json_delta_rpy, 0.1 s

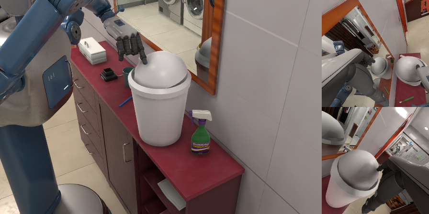R 443 195 408, 22 -14 -96, 88 -39 26, 98, tips 21 -16 175, 22 146 177, 9 62 106, -14 57 94, -30 55 85. L 456 394 743, 0 0 -100, -100 0 0, 136, tips 21 15 175, 30 -148 177, 6 -149 178, -18 -150 173, -40 -147 146. Camera 1032 -1085 1160, -27 76 -59, 94 33 0

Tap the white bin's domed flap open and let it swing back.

{"right": {"grip": 0.73, "index": {"index_x": -0.2, "index_y": 1.1, "index_z": 0.1}}}
